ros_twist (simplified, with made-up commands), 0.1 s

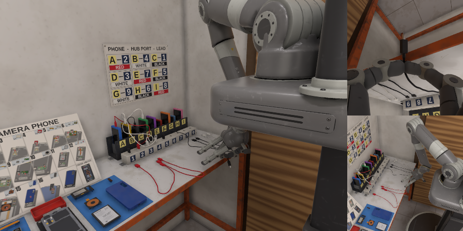R 353 -263 807, 38 -15 -91, 52 85 8, 0, tips 0 -12 158, 30 126 156, 0 6 161, -30 126 156. Base. Camera -108 535 1267, 68 -68 -27, -72 -70 -4

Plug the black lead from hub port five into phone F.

twist: {linear: {x: -0.003, y: 0.003, z: -0.044}, angular: {x: -0.15, y: -0.46, z: 0.48}}
gripper: {position: 0.001}
thumb: {thumb_x: 0.000, thumb_y: 0.000, thumb_z: 0.000}
index: {index_x: 0.000, index_y: 0.000, index_z: 0.000}
middle: {middle_x: 0.000, middle_y: 0.000, middle_z: 0.000}
ring: {ring_x: 0.000, ring_y: 0.000, ring_z: 0.000}
cmd_vel: {linear: {x: 0.000, y: 0.000}, angular: {z: 0.00}}
